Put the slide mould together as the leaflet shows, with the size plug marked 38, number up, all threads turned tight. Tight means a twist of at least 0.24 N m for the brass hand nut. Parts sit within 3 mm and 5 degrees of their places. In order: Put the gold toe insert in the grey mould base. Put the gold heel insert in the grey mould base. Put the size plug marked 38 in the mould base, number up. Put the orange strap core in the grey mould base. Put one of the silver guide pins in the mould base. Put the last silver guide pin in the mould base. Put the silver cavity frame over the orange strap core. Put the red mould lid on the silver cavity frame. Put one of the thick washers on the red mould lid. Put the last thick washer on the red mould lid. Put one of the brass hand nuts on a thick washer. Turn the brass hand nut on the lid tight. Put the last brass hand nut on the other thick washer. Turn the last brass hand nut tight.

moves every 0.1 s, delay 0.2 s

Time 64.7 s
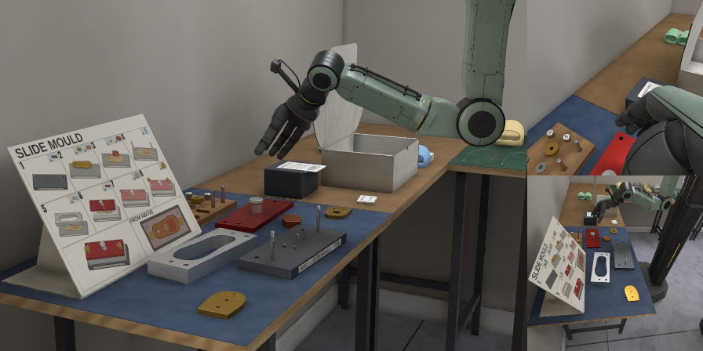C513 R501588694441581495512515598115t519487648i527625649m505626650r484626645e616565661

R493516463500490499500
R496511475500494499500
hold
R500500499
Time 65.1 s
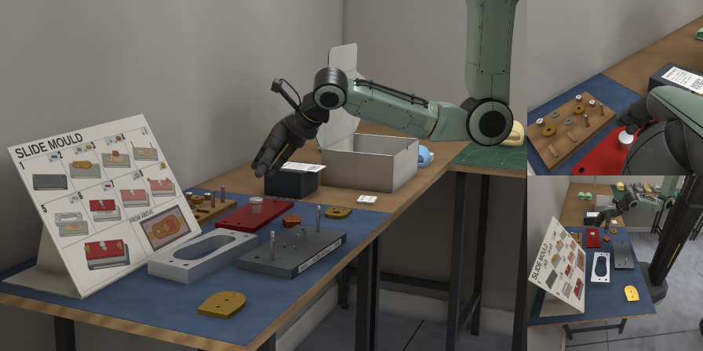C513 R499596675445582486494513599115t519487648i527625649m505626650r484626645e620564661

hold
hold
Rm500498500
Ri497500500m500477498r500488501
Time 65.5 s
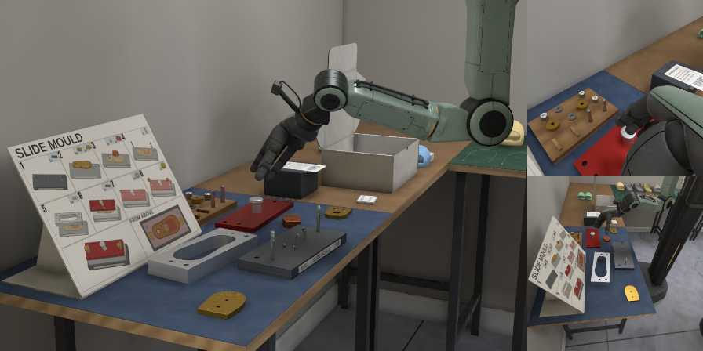C513 R499596674445582485494514599115t519487648i527625649m505626650r484626645e620564661

Ri495500500m500448482r500451492
Ri493500499m502436455r501430465
Rm503455450r503442438
Rm502481466r502474446
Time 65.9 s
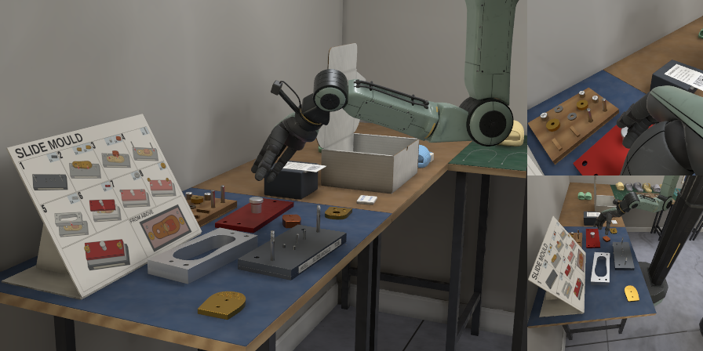C513 R499596674445582485494514599091t519487648i522623649m506571629r485575634e620564661

Rm501496486
Rm500499493r501500492
Rm500500494r500500498
R500498500
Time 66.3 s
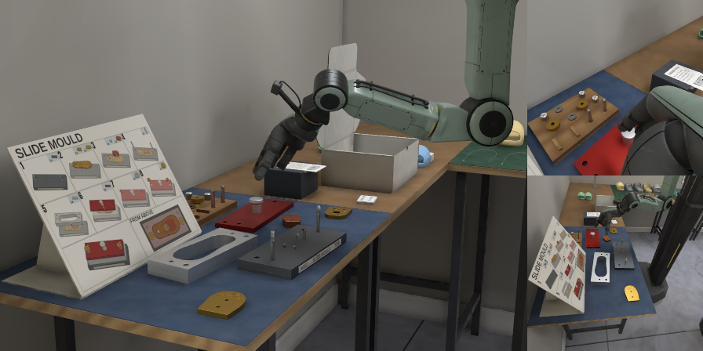C513 R499596674445582485494514599081t520487647i520621650m508553593r487549581e619564661

R500491500e500491500
R500482500e500482500
R500477500e500478500
R500476500e500479500
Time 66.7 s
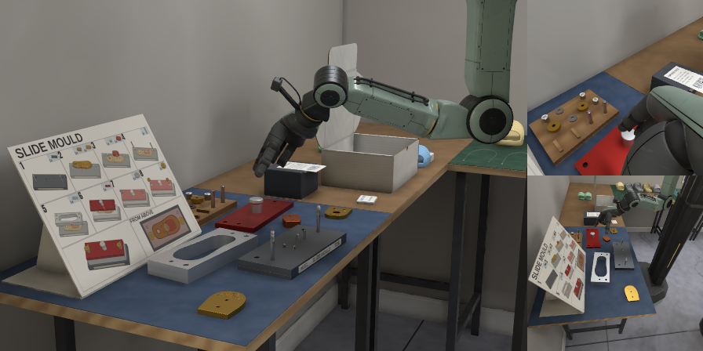C513 R499592674445582485494514599081t520487647i520621650m508553589r487549580e619561661

R500478500e500479500
R500484500e501479500
R500493500e502487500
hold
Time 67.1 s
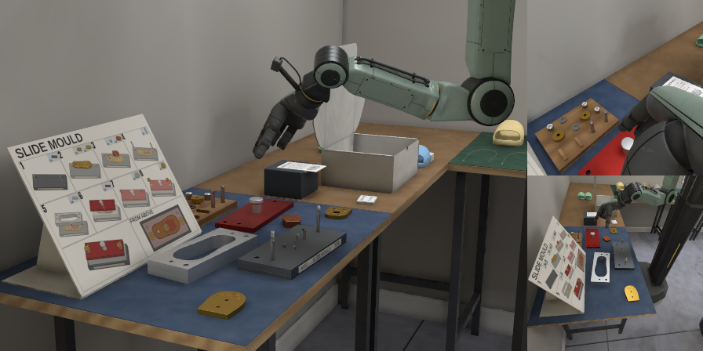C513 R499583674445582485494514599081t520487647i520621650m508553589r487549580e619554661

hold
hold
hold
hold
R500504500e500505500
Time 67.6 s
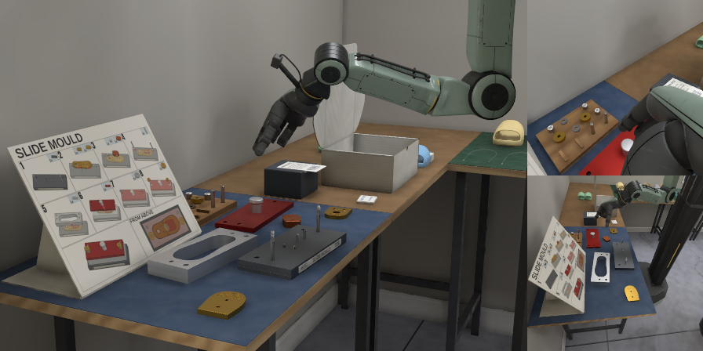C513 R499582674445582485494514599081t520487647i520621650m508553589r487549580e620550661

R500512500e500513500
R500520500e500519500
R499524500e501521500
R499524500e501521500
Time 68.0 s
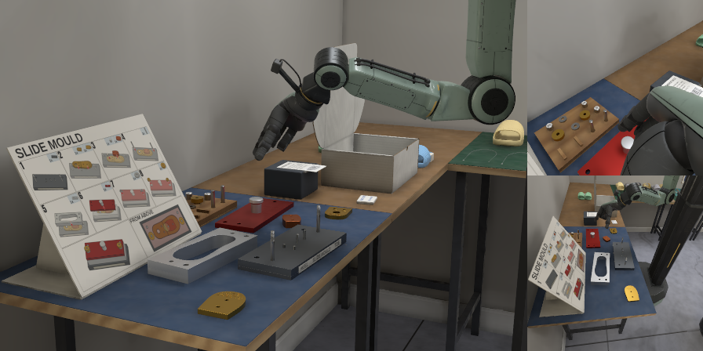C513 R499587674445582485494514599081t520487647i520621650m508553589r487549580e620555661

R500519500e501520500
R501513500e500519500
hold
hold
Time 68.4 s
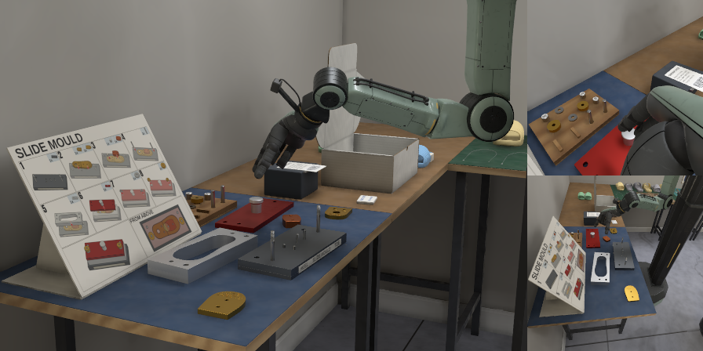C513 R499596674445582485494514599081t520487647i520621650m508553589r487549580e620564661

hold
hold
hold
R498503488500497500500t500502500i500498500
R496506475500494500500t500506501i500495500
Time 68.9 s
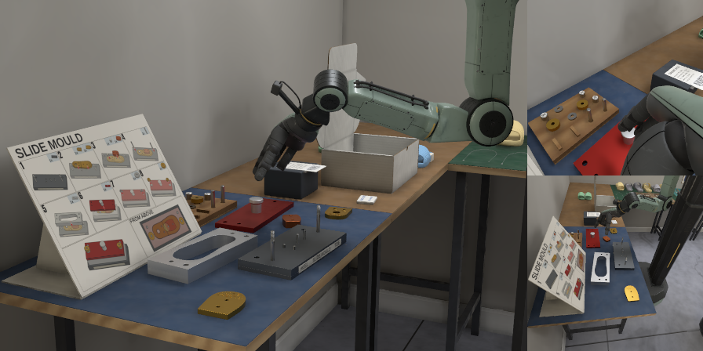C513 R499596674445582485494514599081t520487647i520621650m508553589r487549580e620564661

R494508465500491501500t500508501i500493500
R493510459500488501500t500510501i500495499
R493511457500486500500t500510500
R493509459499485501500t500510500i500495499
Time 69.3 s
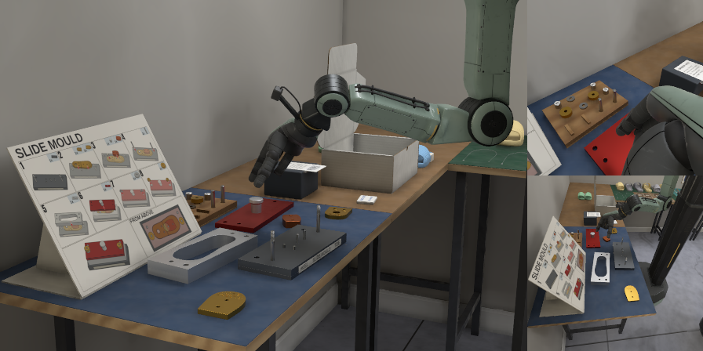C513 R497599662446582480484513598069t520494649i520612652m508553589r487549580e619564662

R494508467499487501500t500510500i500493500
R496506476499490500500t500511500i500491500
R498503487499494500500t500511500i500490500
Rt500504500i500496500m500500499r500500499
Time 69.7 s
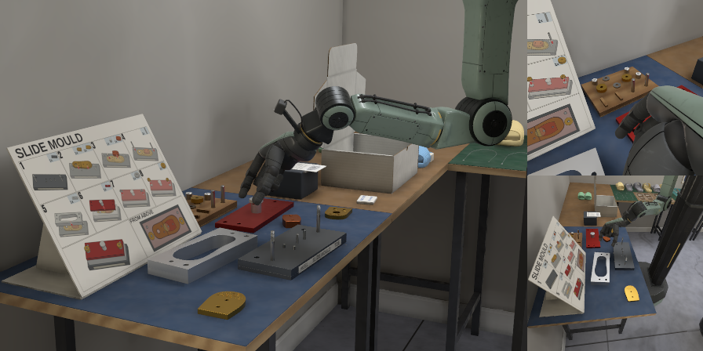C513 R494603646450581470465513593052t520507649i520604650m508553589r487549580e618565662

Rt500498500i500501500m500500501
Rt499500500i499500500m500500501
Rt500502500i500498500
Rt501512499i501488499m500500497r500500498
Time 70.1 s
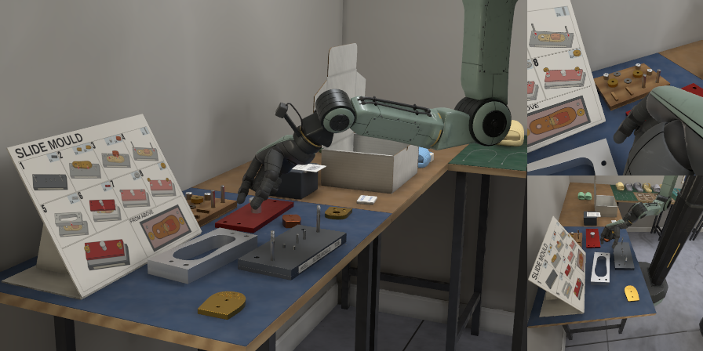C513 R494603644451581468462514591044t520513649i520599650m508553590r487549579e618564662

Rt500501500i500500499m500500499r500500501
R500500499t499500500i500501500r500500501
R499502492501496500500t499497500i499504500
R497504481501492500500m500500501
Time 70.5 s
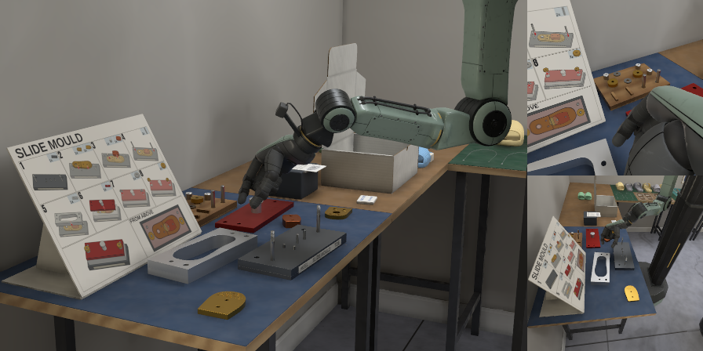C513 R494603644451581467462514591036t520518649i520594650m508553588r487549579e618564662

R494507472500488501500
R493509466501485501500
R494509464502483502500
R494508463502483502500
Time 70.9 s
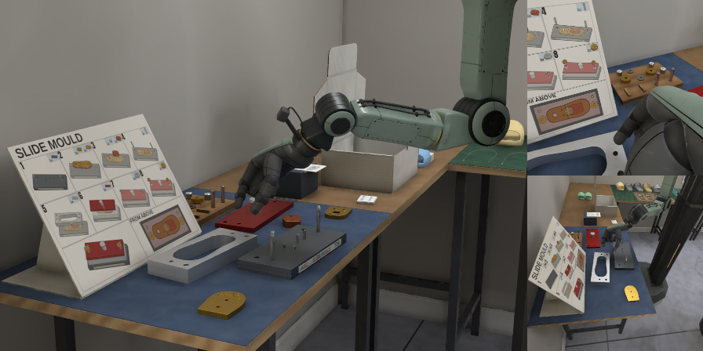C513 R493605636455581463452513587038t519517648i519596650m508553589r487549580e617565662

R494508464502483502500
R493508464502483503500
R493509463502483503500
R493508462503484502500
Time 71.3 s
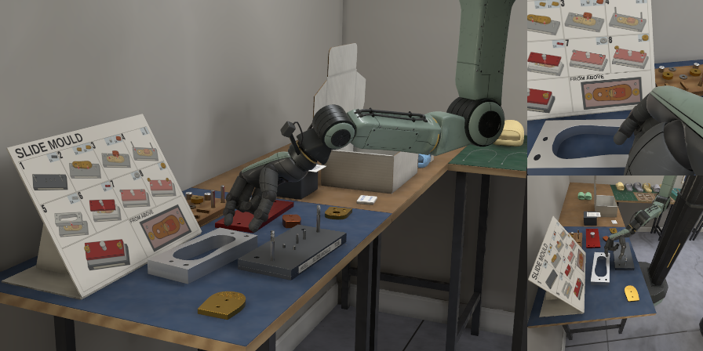C513 R491609619463582456431508572038t519517648i519596650m508553590r487549580e614565660

R493509461504484502500
R493509459504483502500
R493509458504483501500
R492509456505484500500
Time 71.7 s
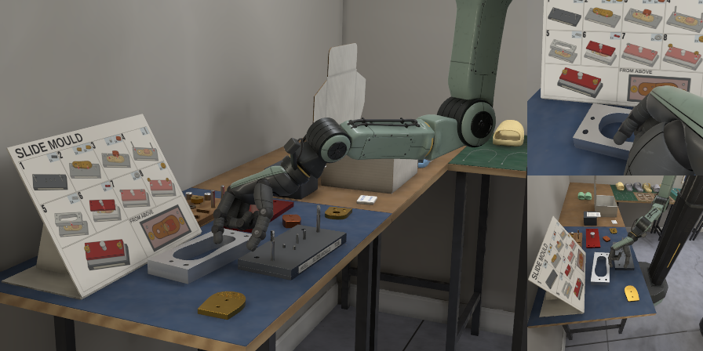C513 R488614600473583452414501551038t519517648i519596650m508553590r487549580e606564656

R491510454505485499500
R491510454504487499500
R494513464503490499500
R497517478502494500500
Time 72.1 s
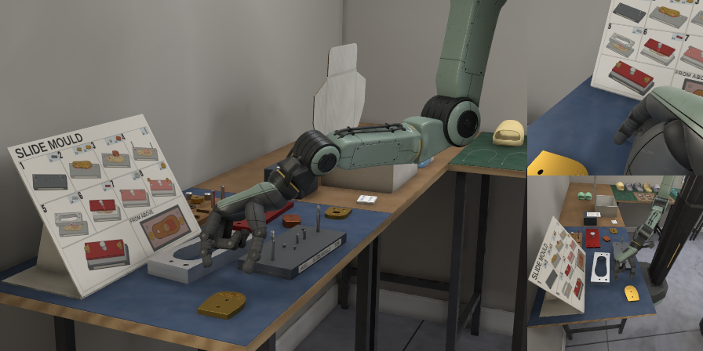C513 R485618580484587453404498529038t519517648i519596650m508553590r487549580e594562647

R499513490501497500500
hold
hold
hold
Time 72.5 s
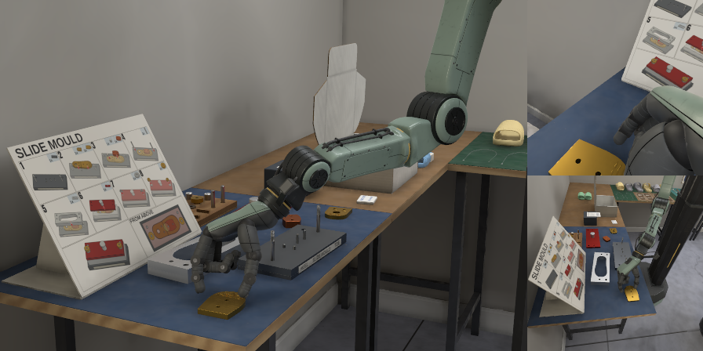C513 R484624572489589455402498521038t519517648i519596650m508553590r487549580e590560644

R500499498497500504500
R501497495494500508500
R503495491
R502493488499500501500t501501500
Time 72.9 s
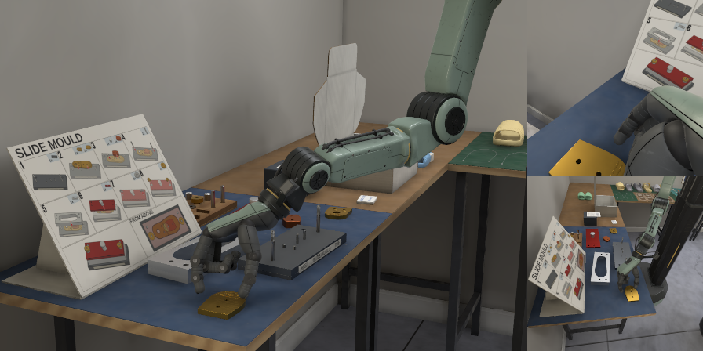C513 R484624571486587453402496521039t519516648i519596650m508553590r487549580e591560644

R500493489502500496500
R499496492505500493500
R500498496504500495500
hold
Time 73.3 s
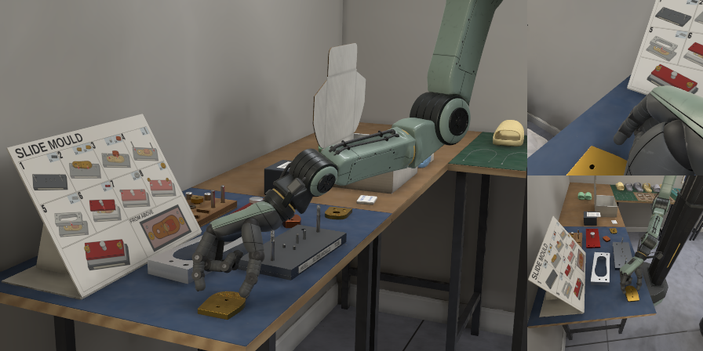C513 R484621567486587452402496521038t520517648i519596650m508553590r487549580e590560642

hold
hold
R500506500
R500511500500500499500
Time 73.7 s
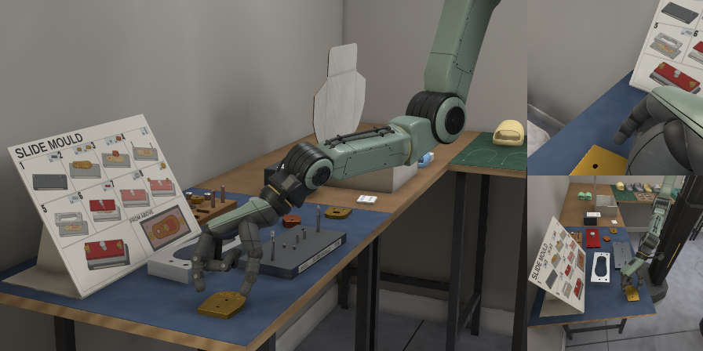C513 R485621566488588454402498521038t520517648i519596650m508553590r487549580e589560641

R500512500
R500510501
R500505501
Rt499500500
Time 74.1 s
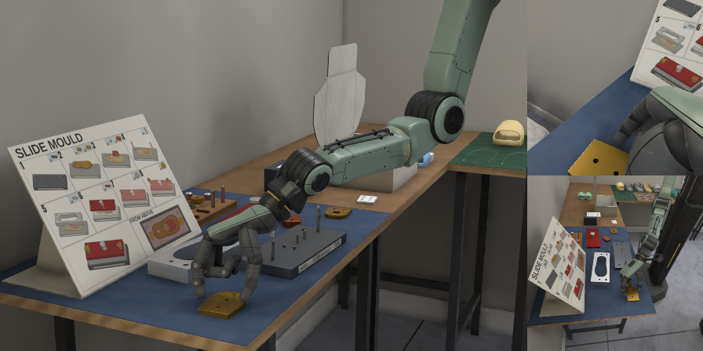C513 R485625566489588454402499521038t520517648i519596650m508553590r487549580e589559641

hold
Rt497500500
Rt498502500i500498500
R501500500t498505500i500495500
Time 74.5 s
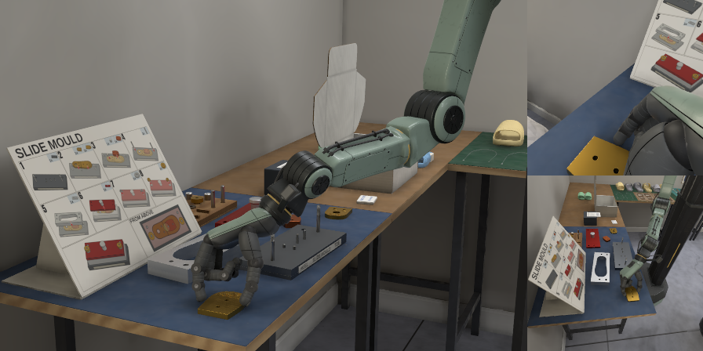C513 R485625566489588454402499521039t521516648i519596650m508553590r487549580e588559641

R501498500t499505500
Ri500495500
Rt499504500i500501500
R500500500t499504500
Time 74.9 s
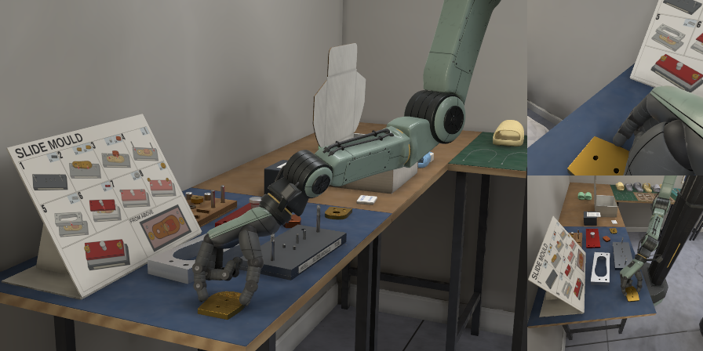C513 R485625566489588454402499521034t520519648i519592650m508553590r487549580e589559641

hold
Rt499504500
Rt500504500
hold
Rt499500500i500499500
Rt500508499i501491499m500500498r500500499
Rt500518496i502482497m500500496r500500496
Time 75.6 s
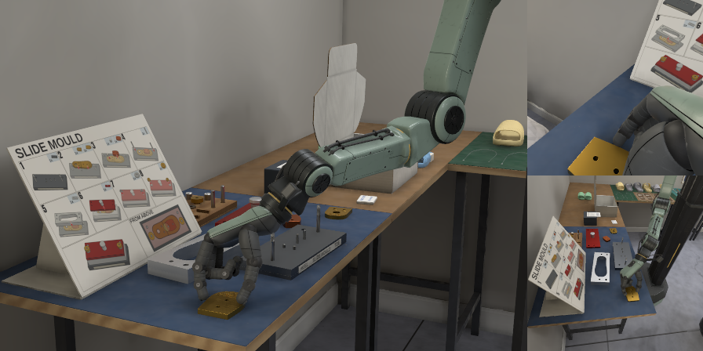C513 R485625566489588454402499521030t520523649i519593650m508553590r487549580e589559641

Rt501524494i503478495
R499499500m500500496r500500496
R500491501m500500496r500500497
R503481503500499501500i502480496m500500496r500500497
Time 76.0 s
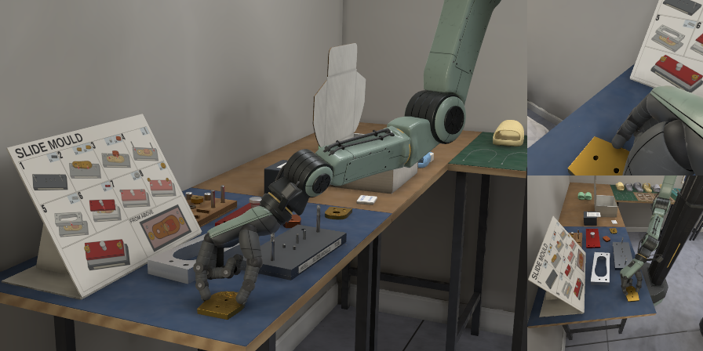C513 R485625566489588454402499521027t520524649i520589649m508553585r487549575e589559641

R512472508499496501500m500500496r500501497
R523467515499494500500m500500496r500501497
R528465519500492500500
R529466520500491500500m500500497r500501497
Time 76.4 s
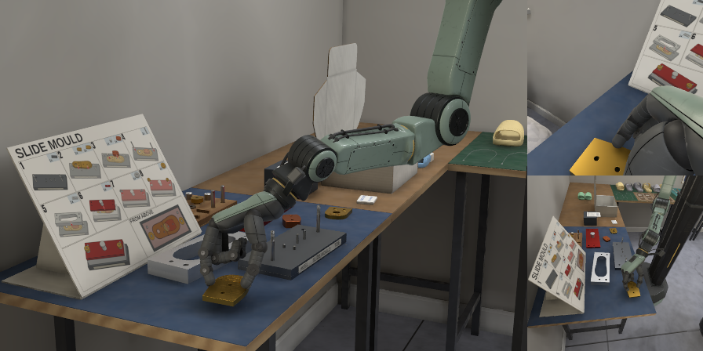C513 R490615570491588454401499517026t519526648i519590650m508553580r487550571e595562647

R528468519500491500500
R527470518500492500500m500501498r500501498
R523475515499494499500
R518480512499496499500
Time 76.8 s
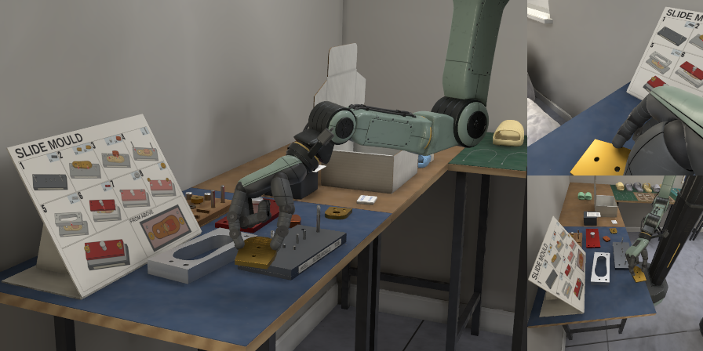C513 R503601579496588453400498504026t519526648i519590650m508553577r487551568e607564656

R510488507
hold
hold
hold
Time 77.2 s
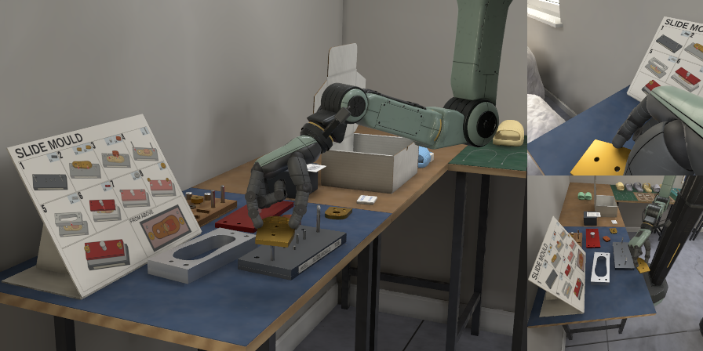C513 R508596582498588453400499501027t519526648i519590650m508554576r487551568e611564658

hold
B500500494
B500500484
B500500472
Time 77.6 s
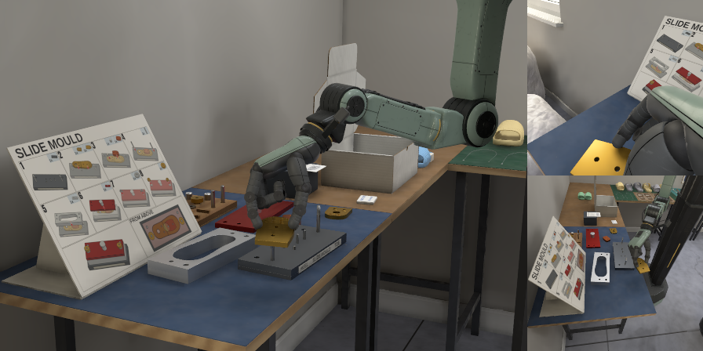C513 R508596583498588453400499501027t519526648i519590650m508554576r487551568e610564658

R499498501 B500500462
B500500453
B500500446
R501499501 B500500442
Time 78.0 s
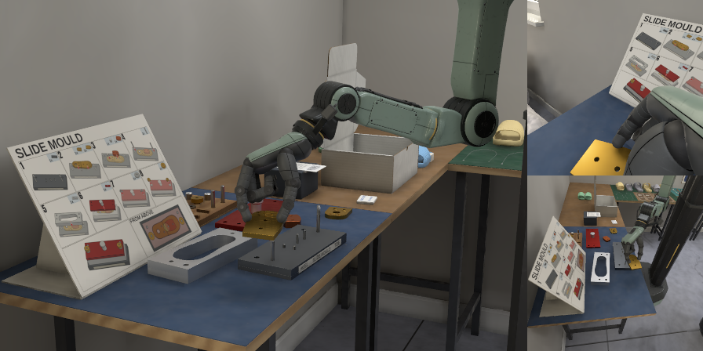C513 R501596597493588453401499512027t519526648i519590650m508554576r487551568e611564660

B500500440
B500500439
R500498501 B500500441
B500500445
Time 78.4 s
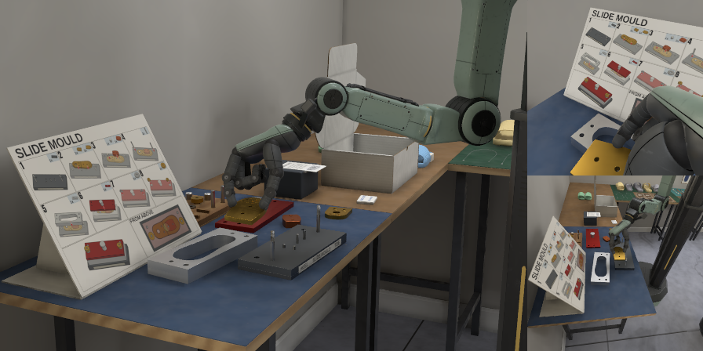C513 R494596618486588455404499528027t519526648i519590650m508554576r487551568e613564663

B500500452
B500500460
B500500470
R501499499 B500500480
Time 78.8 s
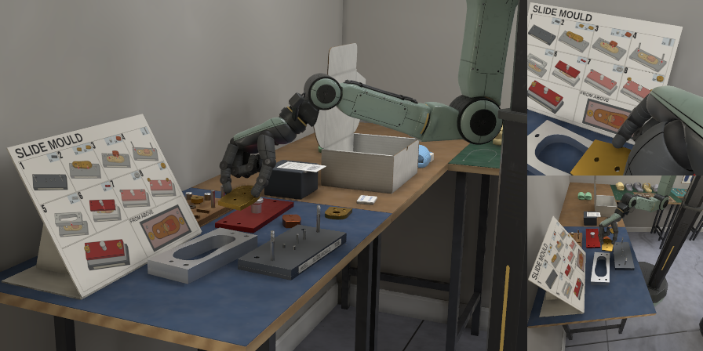C513 R490596643478588458410499544027t519526648i519590650m508554576r487551568e616564667

hold
R500498499 B493500499
R500498499 B481500501
B472500500
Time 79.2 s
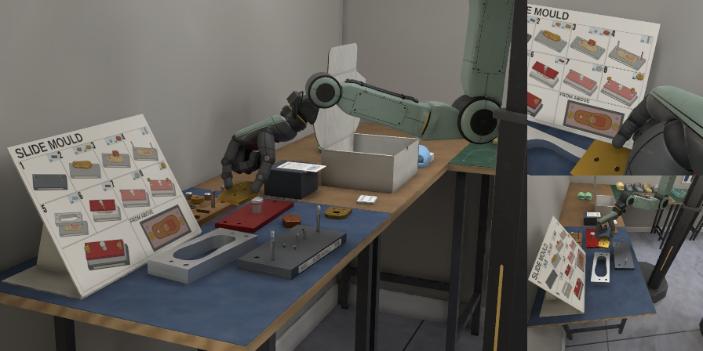C513 R491596647477588458412499547027t519526648i519590650m508554576r487551568e617564666

B472500500
B482500500
hold
hold
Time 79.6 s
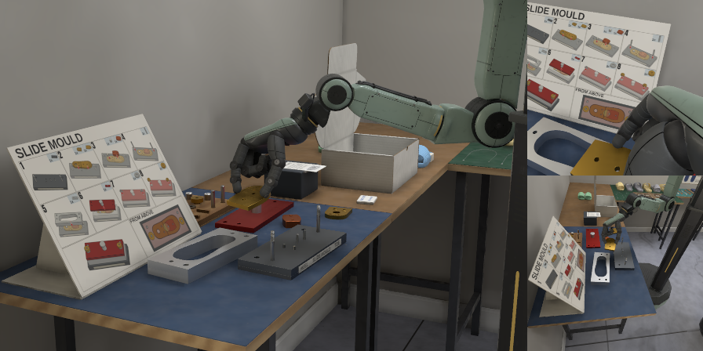C513 R497596636476588459412498547027t519526648i519590650m508554576r487551568e622564657

hold
hold
hold
hold
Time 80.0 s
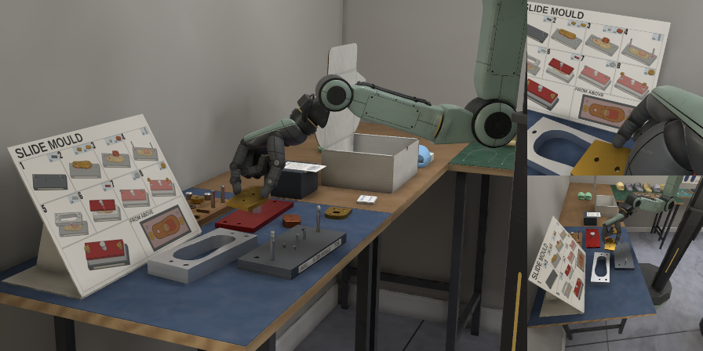C513 R496596638477588458412499547027t519526648i519590650m508554576r487551568e622564657

hold
hold
hold
R503499499
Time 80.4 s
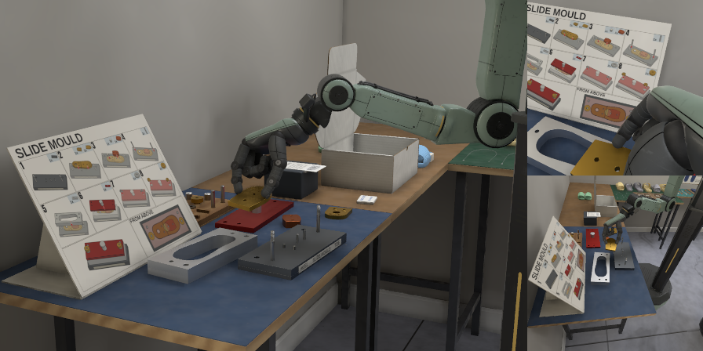C513 R496596638477588459412499547027t519526648i519590650m508554576r487551568e622564657

R512504500500498500500
R523510503500496500500
R533515506500494500500
R539518507500491501500
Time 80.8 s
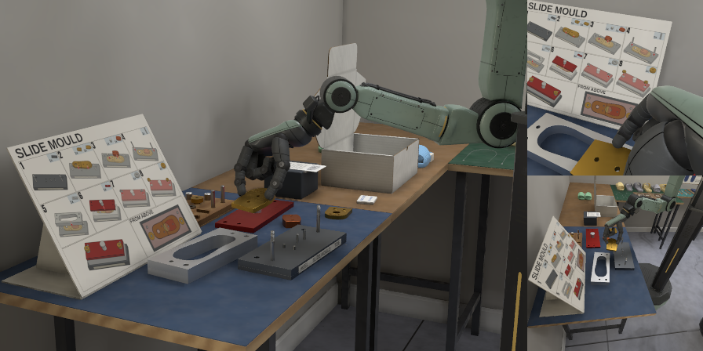C513 R501599638478588458411499545027t519526648i519590650m508554576r487551568e627565657

R541519505500491501500
R539519504501492500500
R527518503501494500500
R515516503500497500500
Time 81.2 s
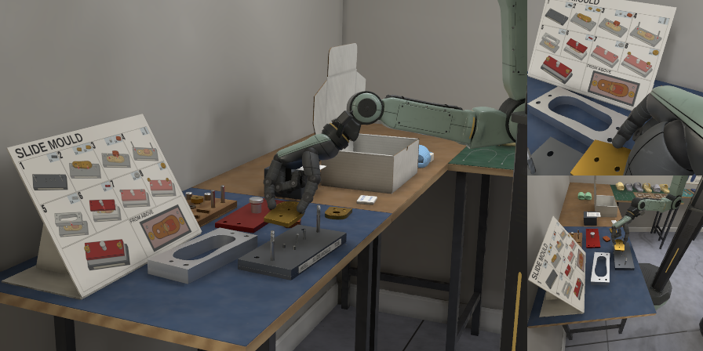C513 R518607640483588456406498533027t519526648i519590650m508554576r487551568e644563657

R506509502
hold
hold
hold
